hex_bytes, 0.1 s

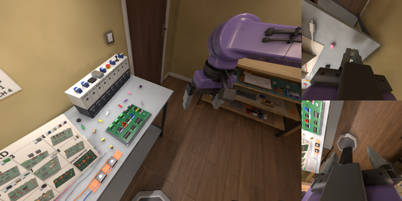R 171 304 260, 0 100 0, 100 0 5, 94. L -805 619 4, 2 98 20, -97 -3 22, 15. Base. Camera 1545, 0 74 68, 100 0 0

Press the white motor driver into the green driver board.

8008008008008008000007327C673385186B90BFFF800800800
